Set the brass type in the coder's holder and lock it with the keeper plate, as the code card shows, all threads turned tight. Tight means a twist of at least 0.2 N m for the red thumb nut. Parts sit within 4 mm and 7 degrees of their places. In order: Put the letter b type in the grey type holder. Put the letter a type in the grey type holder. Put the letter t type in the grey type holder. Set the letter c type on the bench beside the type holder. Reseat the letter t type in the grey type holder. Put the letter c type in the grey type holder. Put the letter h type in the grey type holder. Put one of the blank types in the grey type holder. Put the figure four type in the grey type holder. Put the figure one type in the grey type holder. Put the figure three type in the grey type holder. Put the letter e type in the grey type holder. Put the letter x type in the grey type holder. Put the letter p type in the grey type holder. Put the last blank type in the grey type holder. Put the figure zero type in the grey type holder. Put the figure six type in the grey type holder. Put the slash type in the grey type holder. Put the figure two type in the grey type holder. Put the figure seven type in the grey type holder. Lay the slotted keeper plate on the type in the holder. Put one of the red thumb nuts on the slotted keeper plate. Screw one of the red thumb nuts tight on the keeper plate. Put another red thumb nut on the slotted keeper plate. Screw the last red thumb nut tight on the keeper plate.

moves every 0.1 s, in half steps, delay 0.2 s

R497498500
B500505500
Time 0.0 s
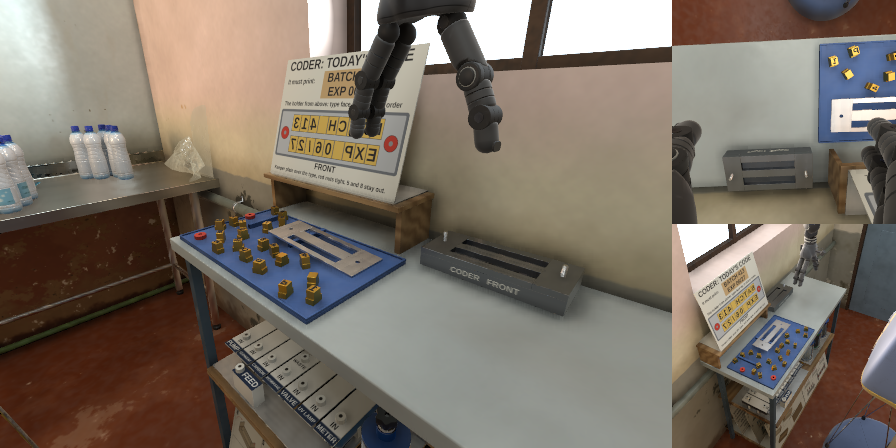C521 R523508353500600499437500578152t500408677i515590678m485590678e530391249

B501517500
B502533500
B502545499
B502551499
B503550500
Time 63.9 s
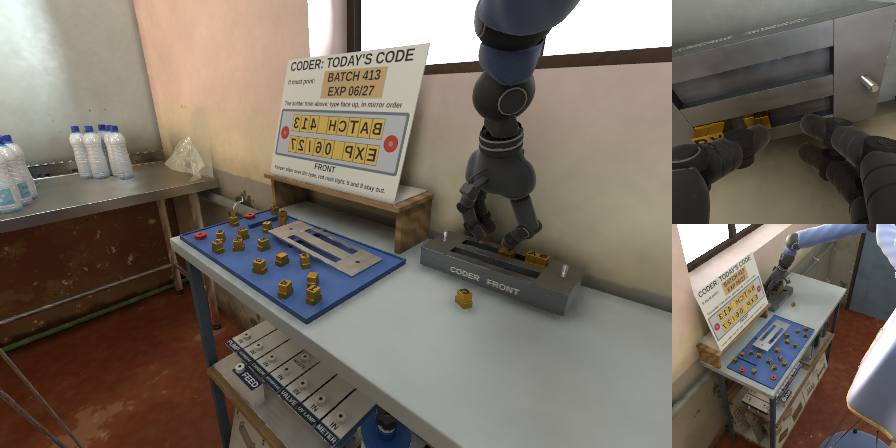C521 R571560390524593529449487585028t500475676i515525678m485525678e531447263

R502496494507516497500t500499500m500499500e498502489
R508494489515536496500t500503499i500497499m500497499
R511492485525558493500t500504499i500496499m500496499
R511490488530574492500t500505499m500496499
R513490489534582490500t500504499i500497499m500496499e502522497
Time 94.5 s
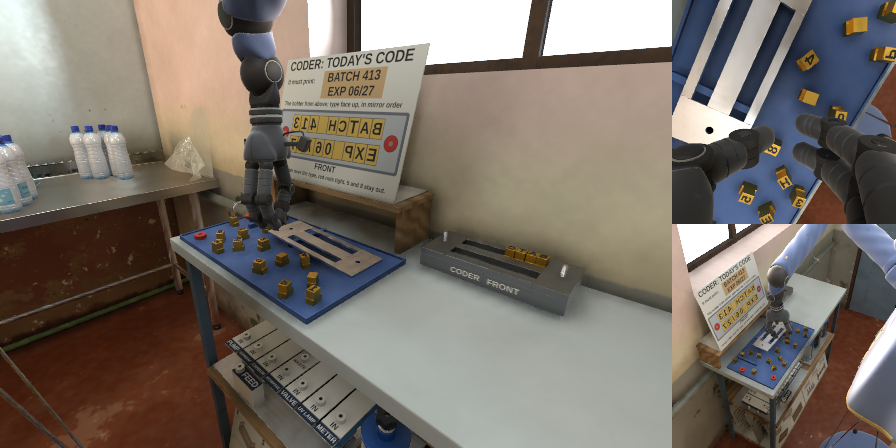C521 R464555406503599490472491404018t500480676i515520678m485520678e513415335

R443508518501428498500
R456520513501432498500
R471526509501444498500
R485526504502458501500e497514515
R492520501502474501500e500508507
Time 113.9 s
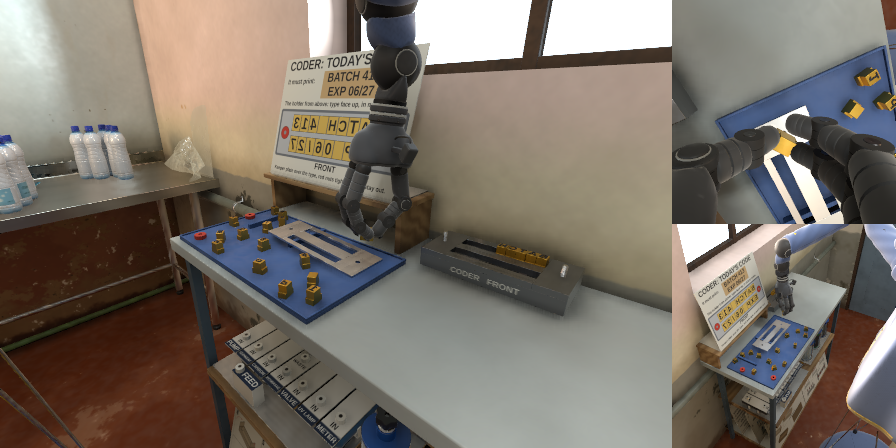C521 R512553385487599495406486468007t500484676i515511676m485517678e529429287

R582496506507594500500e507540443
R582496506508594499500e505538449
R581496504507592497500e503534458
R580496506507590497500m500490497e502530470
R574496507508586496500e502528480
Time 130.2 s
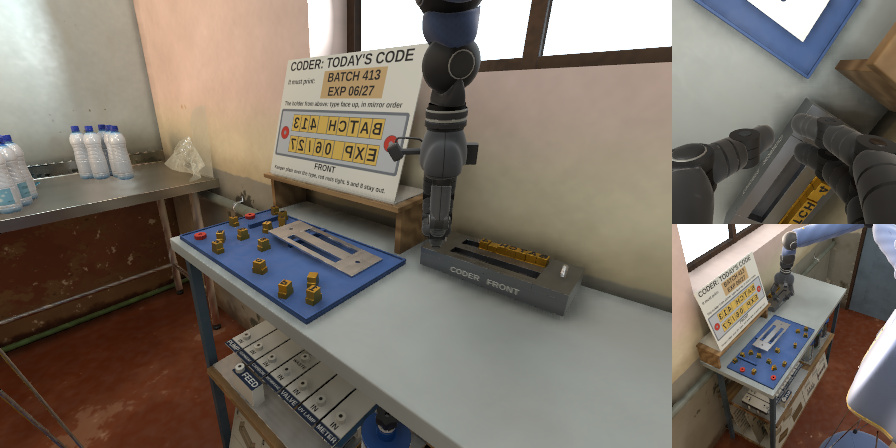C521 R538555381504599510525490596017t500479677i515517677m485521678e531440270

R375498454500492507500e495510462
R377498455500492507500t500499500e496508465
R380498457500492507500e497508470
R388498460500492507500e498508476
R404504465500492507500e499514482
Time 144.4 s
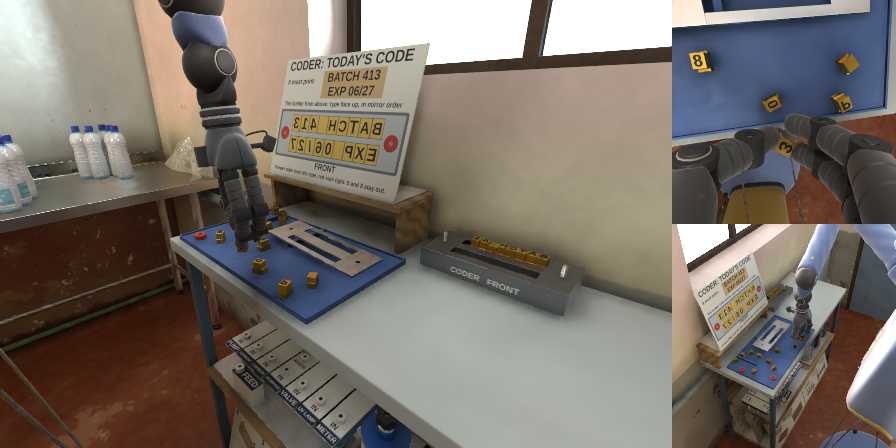C521 R459553380509599493551489415006t500485676i515509675m485517678e514407322

R550496496498588503500
R551498495498592503500e528530434
R551498495498594503500e526530430
R550498496499594504500e526536423
R551496495502596504500e524542416
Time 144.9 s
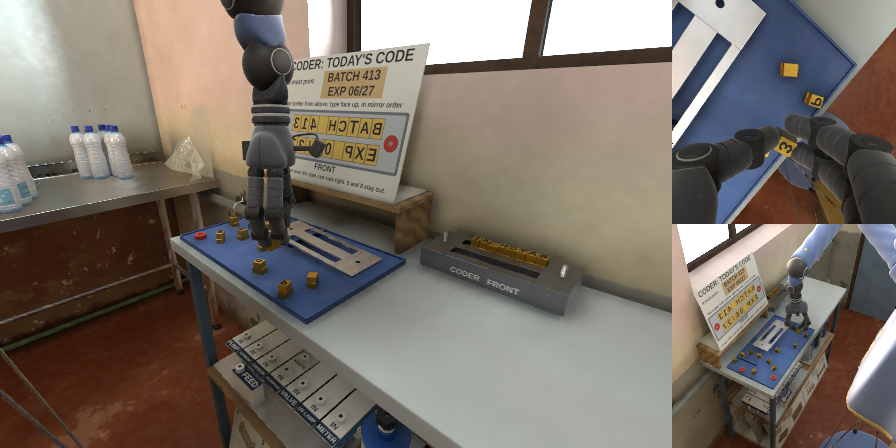C521 R473553379497599487475487404006t500485676i515509675m485517678e521413307

R551496495502596504500e522542412
R550498496502596504500e520540408
R550498496502598504500e515542412
R550496496503598502500e512544412
R547496497504596501500e509540413
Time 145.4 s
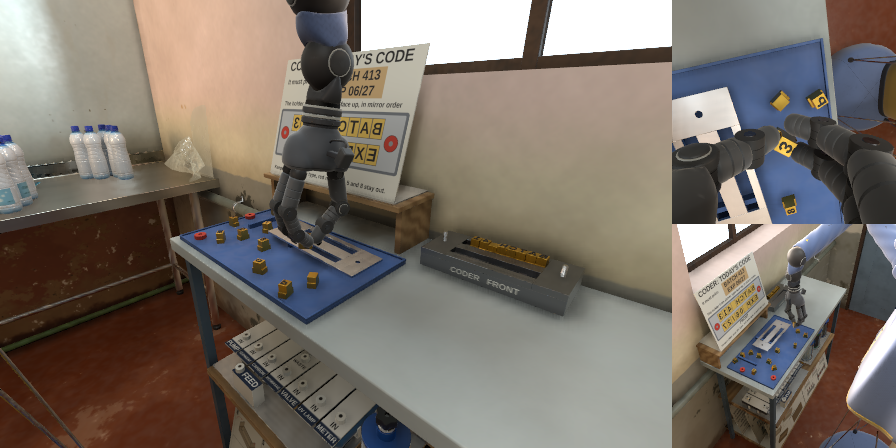C521 R487553378485599496410484459006t500485676i515509675m485517678e527423286

R547496497506594502500e503536421
R547496500506594502500e501532431
R548496502504592501500e501530441
R546498504506588499500e499526457
R545498503504586498500e500522466
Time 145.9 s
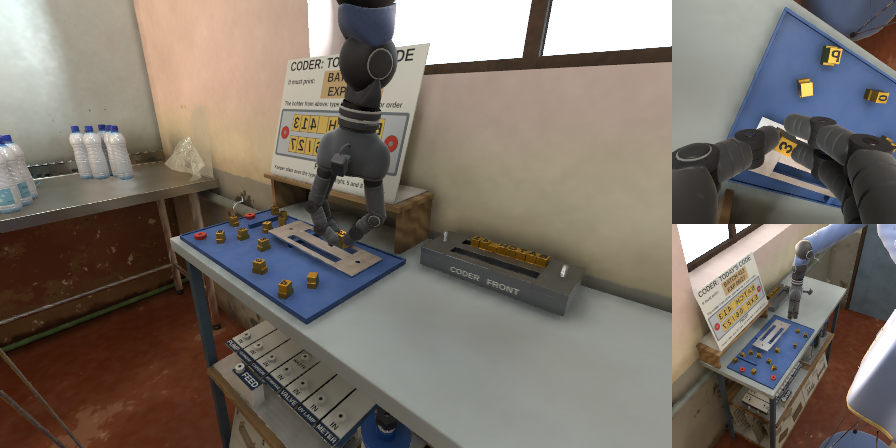C521 R501553378486598513412482543006t500485676i515509675m485517678e528432266

R545496506504582498500e501516478
R544498507504580498500e501512491
R546498509502576497500e503506507
R545498510502570497500e504506515
R545496513502564497500e504502522
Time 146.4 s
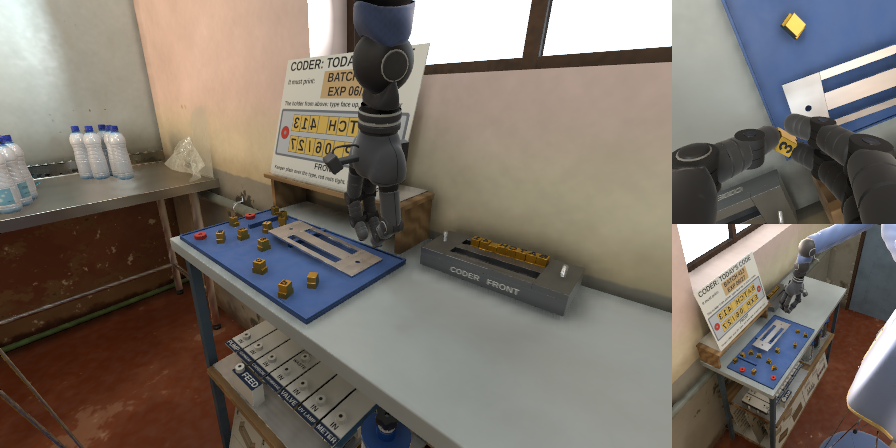C521 R514553379501598521467480592006t500485676i515509675m485517678e529436260

R545498513501560496500e505500531
R560498523501546496500e505500538
R587498541500526497500e506506539
R606498552501510498500e506510539
R606498555e506510546
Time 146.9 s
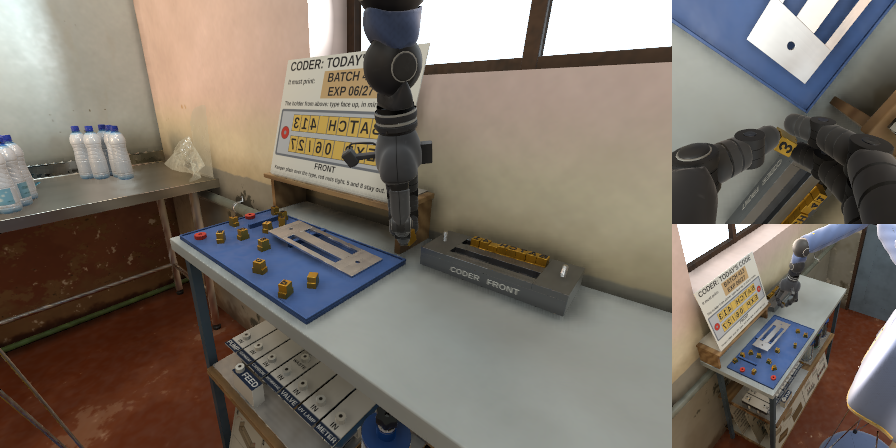C521 R528553383515597518521479596006t500485676i515509675m485517678e529435267

R594500551e505508548
R576502545
R552510530
R524522515
R505522504
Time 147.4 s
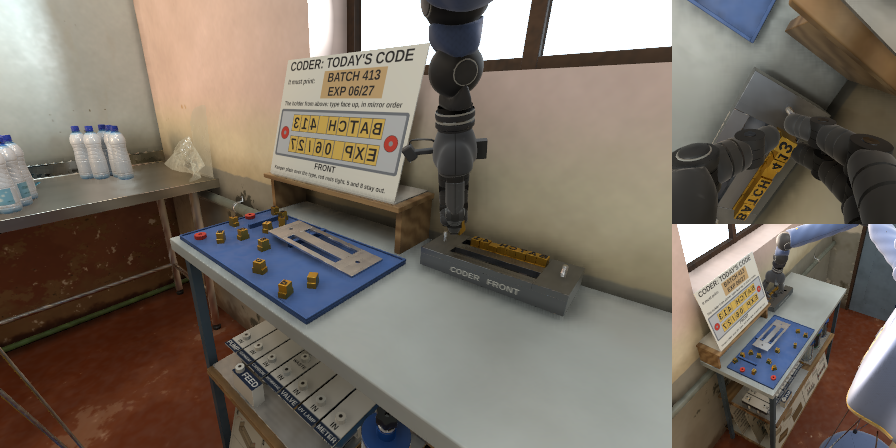C521 R554555397515597517526479594006t500485676i515509675m485517678e531437279

R497510500
hold
hold
hold
hold
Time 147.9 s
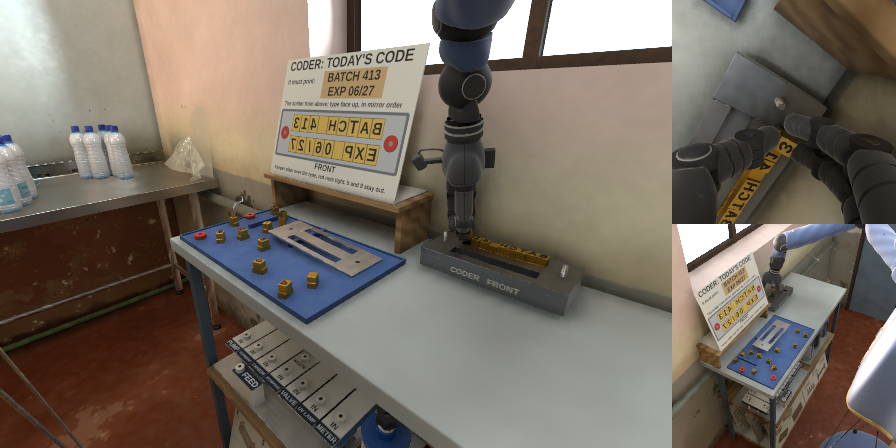C521 R558559399516597517525479594006t500485676i515509675m485517678e531440281

R502496494
R505496489499502502500
R504498491
R501502496
R498504499m500490497
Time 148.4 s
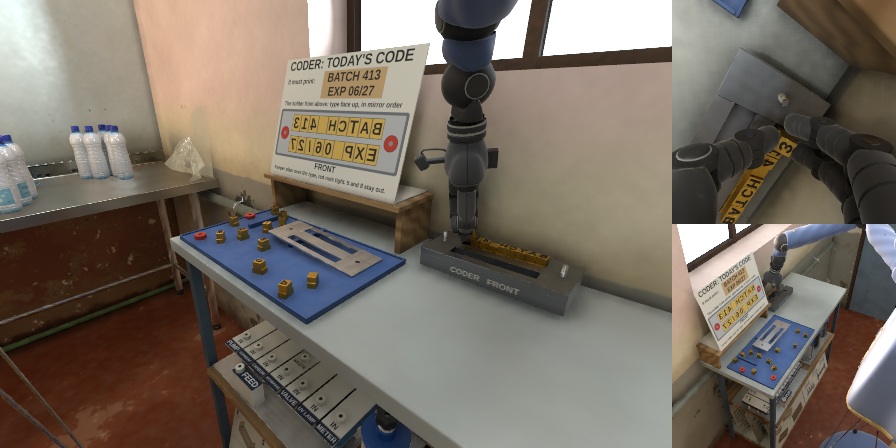C521 R559559398516597517526479594006t500485676i515509675m485517678e531440281

R497504500
R496502499
R497500498
R498500499496500505500
R499502502491500509500e499496532
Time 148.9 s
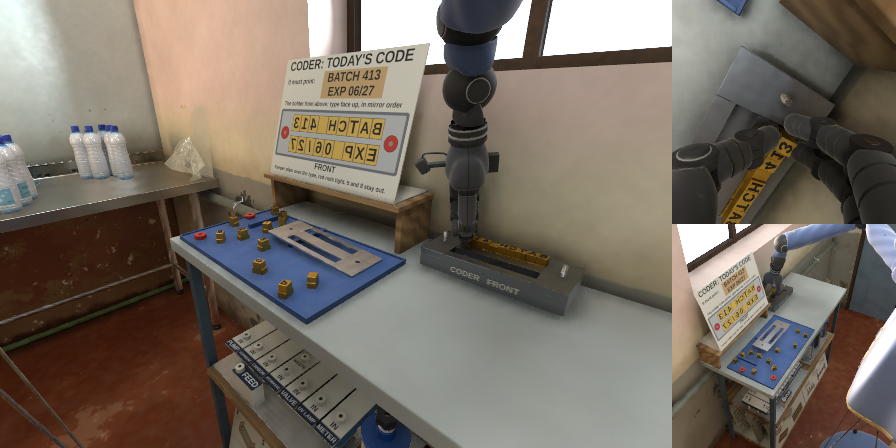C521 R559561397516597517526479594006t500485676i515509675m485517678e531441281

R500504503489500512500
R502504504489502512500
R503500502496504512500
R502498501502504511500
R501498498503502507500
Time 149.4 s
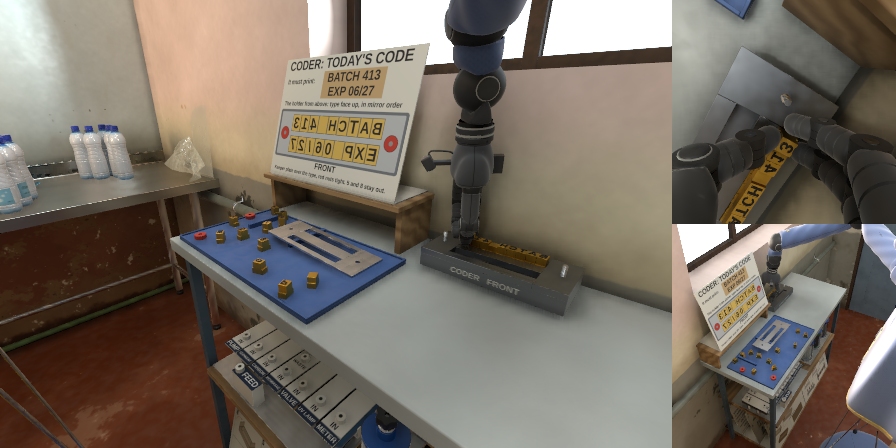C521 R560562397508599511528488595006t500485676i515509675m485518678e531440287

hold
hold
Rt500502499m500495498
Rt500501500m500501500
Rt500498500i500502500m500502500
Rt500497500i500503500m500503500
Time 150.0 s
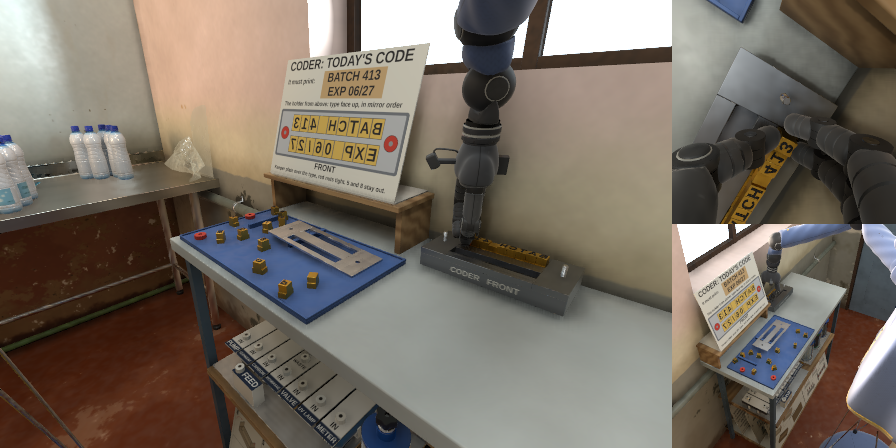C521 R560562397503599512530488595006t500485676i515509675m485518679e531441287

R499498502t500496500i500504500m500503499
hold
Rt500496501m500503500
Rm500504500
R498484503499500502500t500496501
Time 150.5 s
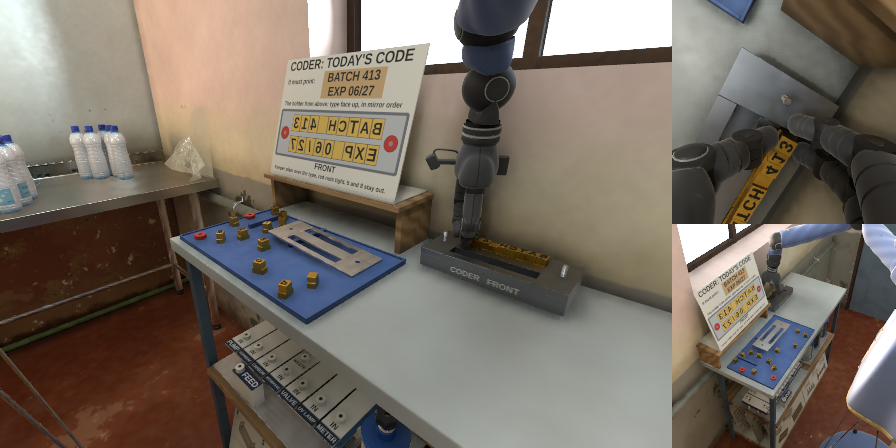C521 R560562397503599512530488595010t500484675i515513675m485519678e531442287

R494462501t500495501m500505500
R469454488t500498500
R430466467t500501500m500505501e497484456
R398484453500498500500t500501500i500503501m500499500e497490446
R385492454499492502500t500500501i500504502m500497500e498498449
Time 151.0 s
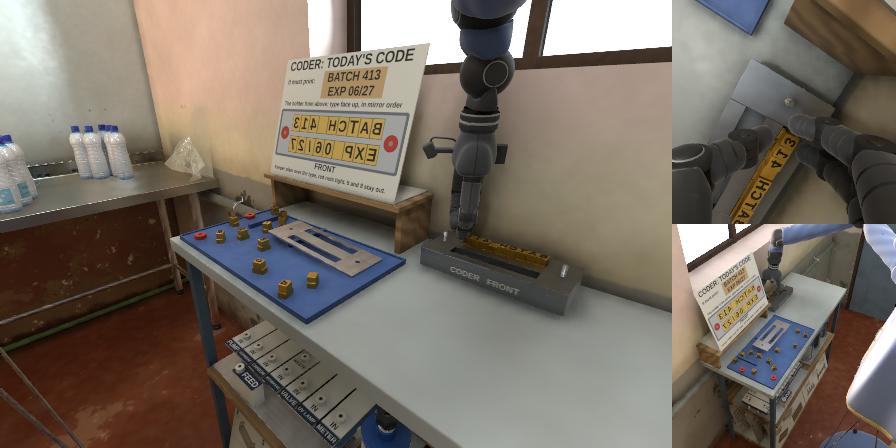C521 R558557396503599511530488595016t500479676i515513675m485523678e531439284

R393494467499478502500i500505502e498500462
R409496483499458502500t500499501i500504502m500497500e499498482
R420498494498442503500i500503501e498492499
R424498499498432503500e499492509
R426496503499424502500e498490516
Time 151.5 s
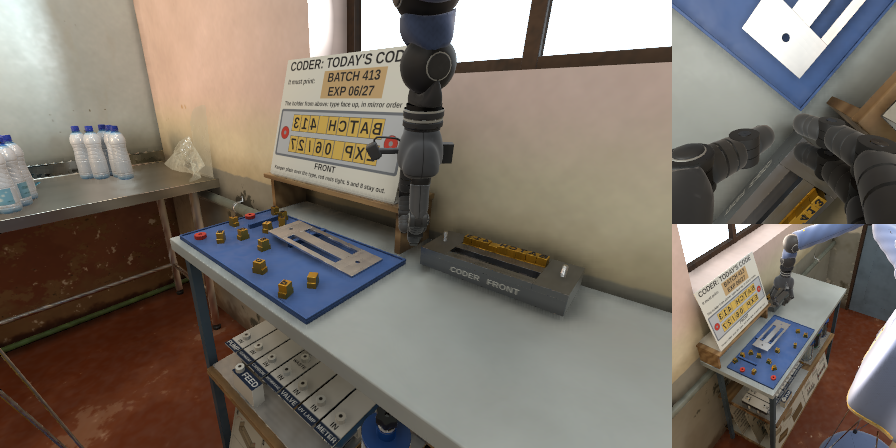C521 R530555386501599512509488599018t500479677i515518678m485521678e530436273

R425496505499420502500e498486523
R425498508499416502500e498486533
R427498509499412502500e498488540
R427498512497410500500e496482554
R426498513497408500500e493476561
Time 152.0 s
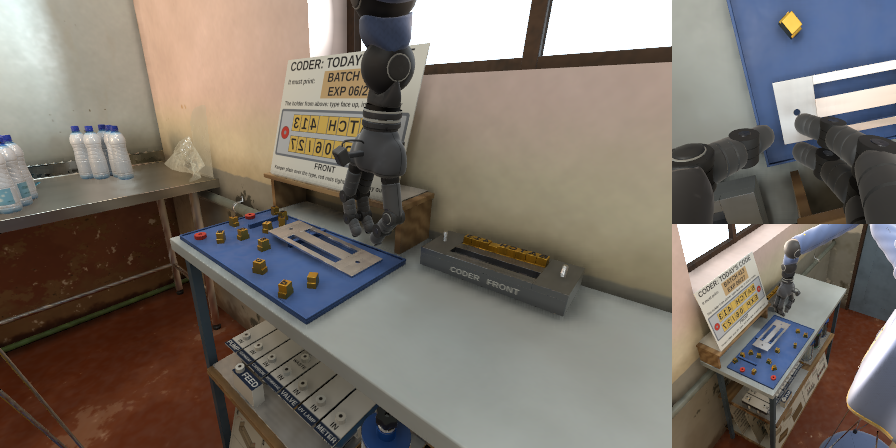C521 R510555387492599508441489580018t500479677i515519678m485520678e529432278

R425496515497404500500e491474567
R425496515497402500500e488474575
R425498518497402500500e484472580
R425498518498400499500e480470582
R424498516498400499500e477470582
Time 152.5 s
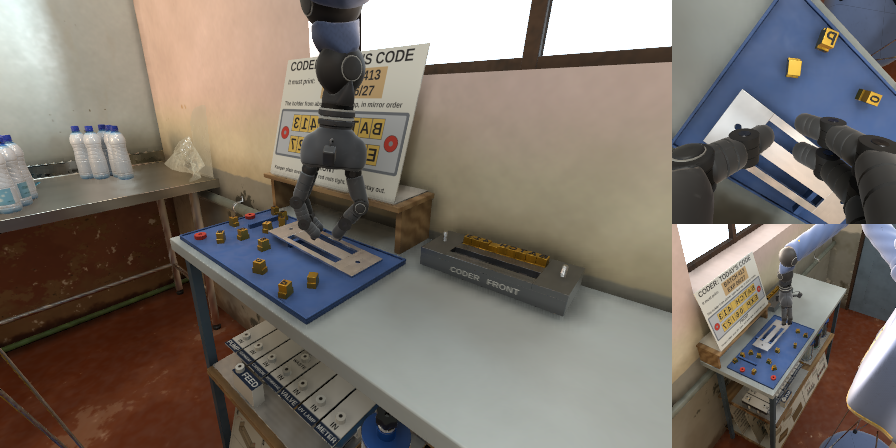C521 R491555390490599497401490506018t500479677i515519678m485520678e527425294

R425496515498402499500e473468582
R423498514498404499500e470472582
R425498515500404497500e467474580
R425498515500408497500e466476577
R425498515498410499500e464476573
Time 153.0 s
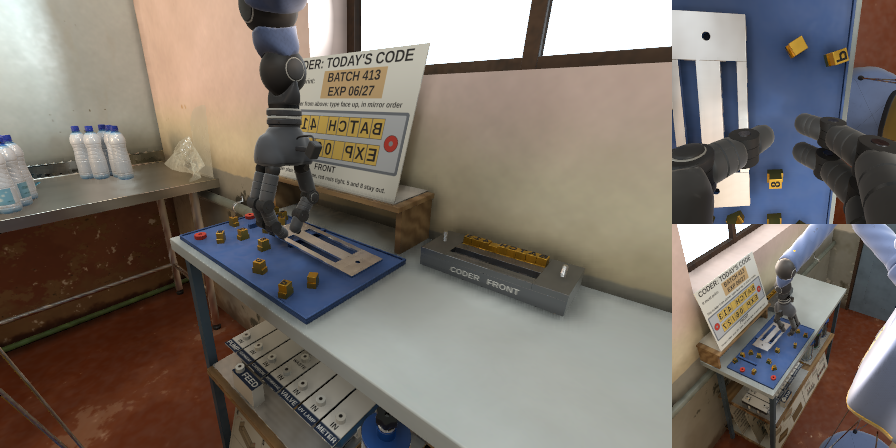C521 R472555394497599489434490425018t500479677i515519678m485520678e519416317

R425498515500414500500e462478569
R425498518501418498500
R427496519501424498500
R427500519500428500500
R426500523500436500500e461490561
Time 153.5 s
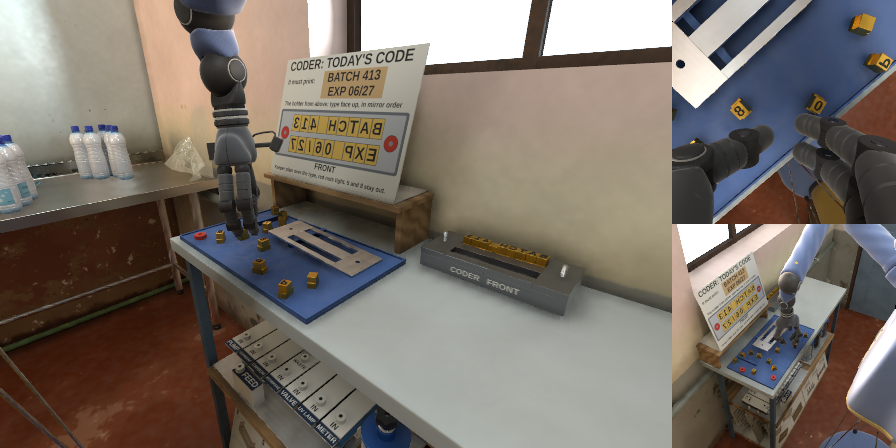C521 R455555397506599491501491400018t500479677i515519678m485520678e509408337

R424500529500444500500e455490566
R428502544500460500500
R436508567
R460512579502496501500
R492514579
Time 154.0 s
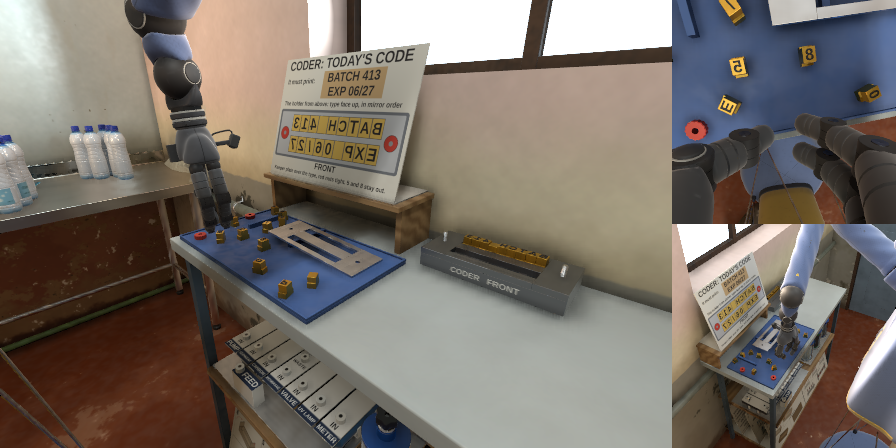C521 R436555405511599496553490416018t500479677i515519678m485520678e496406356

R510516561e488518526
R509522536
R501520516
R499510504
R499500502
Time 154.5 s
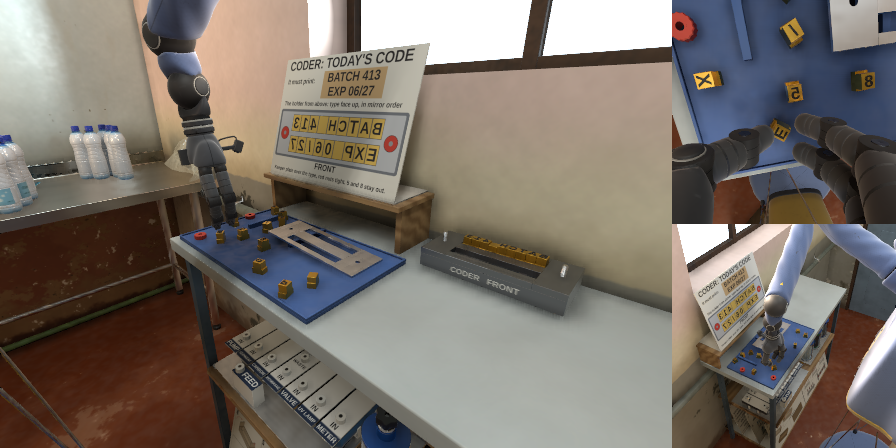C521 R433561422510599496554491417018t500479677i515519678m485520678e490411367

hold
hold
R498510499500502497500
R498522499
R498524499
R498520499
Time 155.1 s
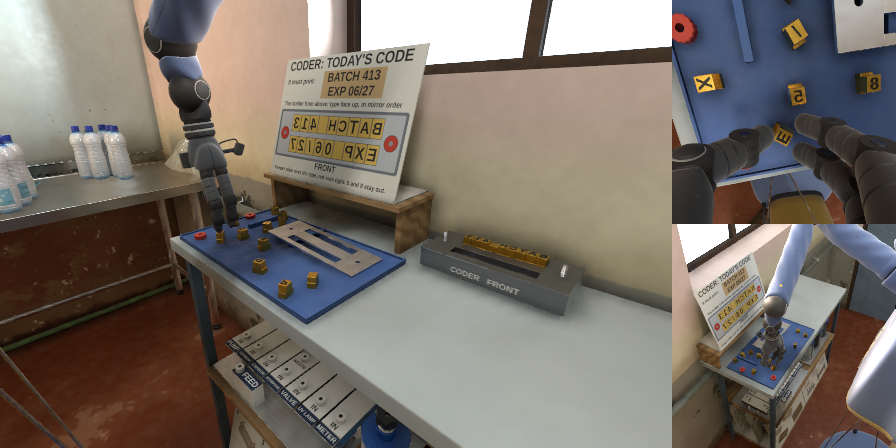C521 R433562423510599496554491417018t500479677i515519678m485520678e490413368

R498514499
R497508500t500505500i500496500m500495500
R497502500i500495500m500494500
R497500500t500505500i500495500
Rt500502499i500500499m500498499
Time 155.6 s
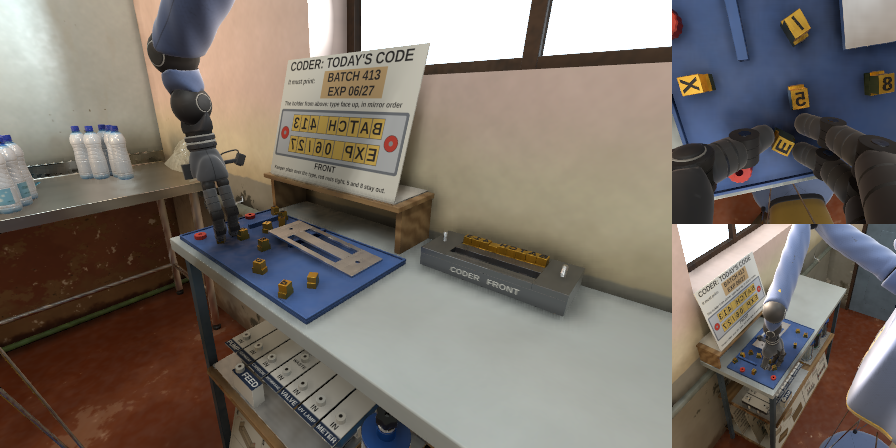C521 R433567422511599496554491416018t500479677i515519678m485520678e490417370

Rt500505498i500499499m500496498
Rt500508496i500497498m500493497
R497494500i500496498m500493497
R497472500t500508497i500495499m500492497
R501448498500504500500m500491497
